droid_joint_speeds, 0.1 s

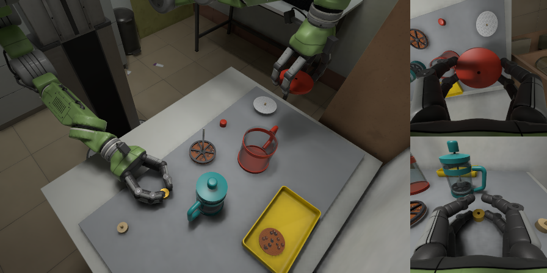R joints 0 -49 71 72 34 -25 68, 602 -156 45, 96 17 -24, 17 -99 0, 10, tips 18 -13 145, 18 13 145, -18 18 146, -18 -18 147. L joints 3 61 42 14 70 -159 -39, 673 232 214, 0 0 -100, 26 97 0, 74, tips 18 46 147, 18 -44 147, -18 -46 146, -18 45 147. Torso joints 683. Base. Camera 825 -265 600, -39 44 -81, 71 70 4

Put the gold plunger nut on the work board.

[0.00, 0.00, 0.00, 0.00, 0.00, 0.00, 0.00, 0.83, 0.000, -0.040, 0.010, 0.000, 0.050, 0.010, 0.000, 0.060, 0.010, 0.000, -0.040, 0.010, 0.00, 0.00, 0.00, 0.00, 0.00, 0.00, 0.00, 0.53, 0.000, 0.000, 0.000, 0.000, 0.000, -0.009, 0.000, 0.000, -0.010, 0.000, 0.000, -0.010, 0.000, 0.000, 0.000, 0.00]
